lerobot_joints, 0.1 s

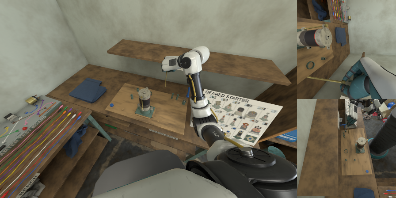R joints 32 27 117 50 -92 -62, 554 -277 359, 64 -21 -74, 30 95 -1, 0, tips 16 35 124, 16 56 126, 6 45 64, -10 42 58, -22 41 52. Torso joints 426. Base. Head -15 50. Camera 68 -25 724, 62 -17 -77, -27 -96 0
{"j1.pos": 32.5, "j2.pos": 27.1, "j3.pos": 117.3, "j4.pos": 49.5, "j5.pos": -92.0, "j6.pos": -62.5, "grip.pos": 0, "thumb_x.pos": 15.6, "thumb_y.pos": 35.2, "thumb_z.pos": 124.2, "index_x.pos": 16.3, "index_y.pos": 55.8, "index_z.pos": 125.6, "middle_x.pos": 6.3, "middle_y.pos": 44.9, "middle_z.pos": 64.5, "ring_x.pos": -10.5, "ring_y.pos": 41.9, "ring_z.pos": 57.5, "little_x.pos": -21.7, "little_y.pos": 40.9, "little_z.pos": 52.2, "t1.pos": 425.7, "forward.pos": 0.0, "left.pos": 0.0, "turn_left.pos": 0.0, "pan.pos": -15.5, "tilt.pos": 49.8}

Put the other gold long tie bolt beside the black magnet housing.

{"j1.pos": 38.6, "j2.pos": 22.8, "j3.pos": 115.6, "j4.pos": 55.5, "j5.pos": -98.9, "j6.pos": -66.9, "grip.pos": 0, "thumb_x.pos": 16.4, "thumb_y.pos": 43.6, "thumb_z.pos": 121.7, "index_x.pos": 17.5, "index_y.pos": 47.9, "index_z.pos": 123.2, "middle_x.pos": 6.3, "middle_y.pos": 44.9, "middle_z.pos": 64.2, "ring_x.pos": -10.5, "ring_y.pos": 42.4, "ring_z.pos": 56.8, "little_x.pos": -21.5, "little_y.pos": 41.3, "little_z.pos": 52.0, "t1.pos": 425.7, "forward.pos": 0.0, "left.pos": 0.2, "turn_left.pos": 0.0, "pan.pos": -15.5, "tilt.pos": 49.9}
